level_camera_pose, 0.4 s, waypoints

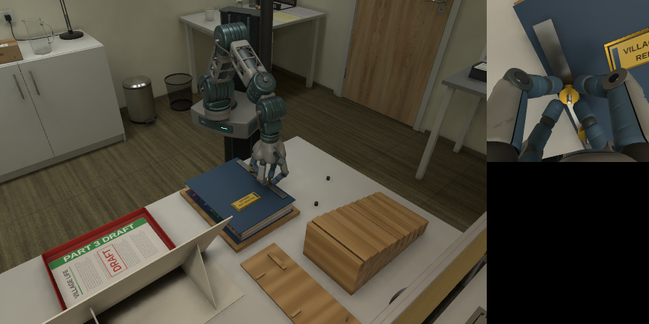R 78 756 934, 0 100 0, -89 0 46, 27, tips 0 -22 156, 23 0 157, 0 23 157, -22 0 156. Base. Camera 1597, 0 59 81, 100 1 0
R519689484500600500411500546027t500500500i500500500m500500500r500500500 B500500500

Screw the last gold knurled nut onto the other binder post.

R519689484500600500410500457032t500497501i502500500m500503500r496500501
